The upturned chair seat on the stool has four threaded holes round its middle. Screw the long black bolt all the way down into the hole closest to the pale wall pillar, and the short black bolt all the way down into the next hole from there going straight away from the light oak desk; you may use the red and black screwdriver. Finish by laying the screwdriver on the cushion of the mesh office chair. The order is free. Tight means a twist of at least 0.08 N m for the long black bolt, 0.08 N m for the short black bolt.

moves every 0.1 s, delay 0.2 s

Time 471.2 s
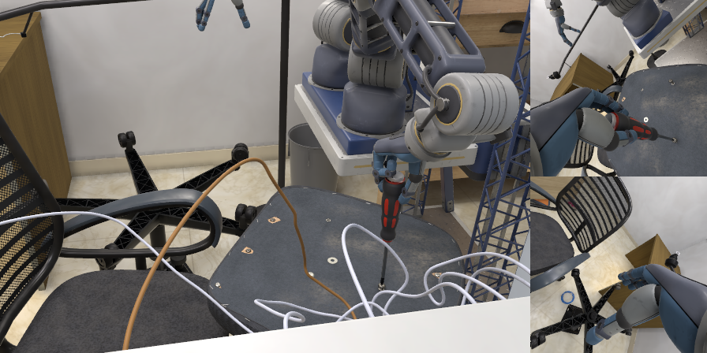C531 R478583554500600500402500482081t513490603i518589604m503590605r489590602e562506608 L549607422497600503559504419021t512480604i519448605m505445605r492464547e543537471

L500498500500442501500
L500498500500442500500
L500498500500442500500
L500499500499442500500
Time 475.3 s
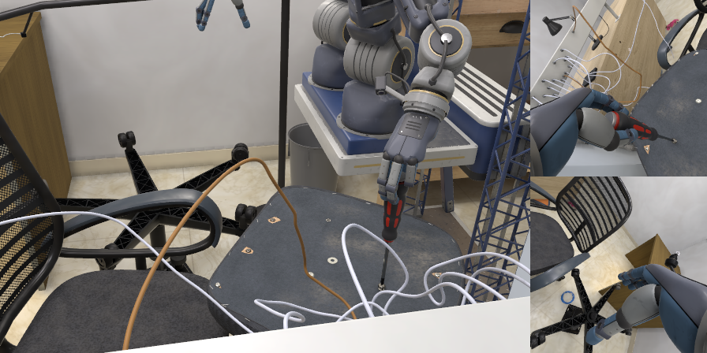C531 R478583554500600500402500482081t513490603i518589604m503590605r489590602e562506608 L549607421498600495565505576021t514480604i520447605m505445605r492464547e541517499

L502500502501558501500
L502500501501558500500
L502500501500558500500
L501500501500558501500
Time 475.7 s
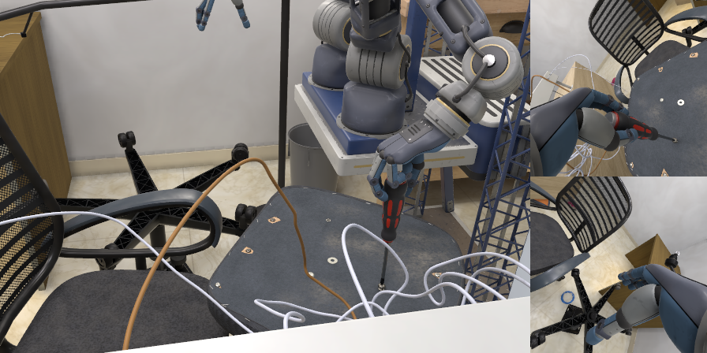C531 R478583554500600500402500482081t513490603i518589604m503590605r489590602e562506608 L549607422496600499600504499021t514480604i520447605m505445605r492464547e544527481

L501500501501558500500
L501500500500554500500
L501499500500533500500t499479493
L501498501500508500500
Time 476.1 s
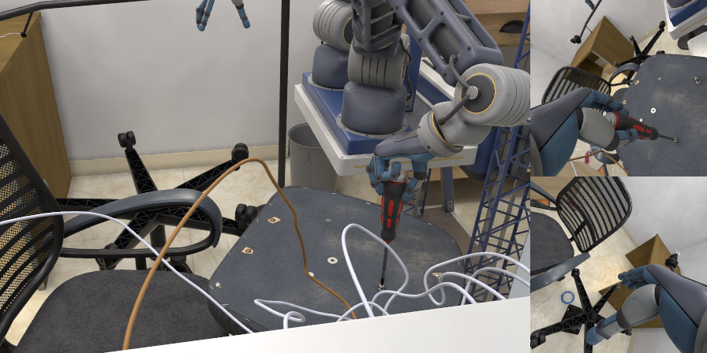C531 R478583554500600500402500482081t513490603i518589604m503590605r489590602e562506608 L549607422497600503563504423021t514480604i520447605m505445605r492464547e543537471

L500498501500478500500
L500498501500454500500
L500498500500443500500
L500498500500441501500
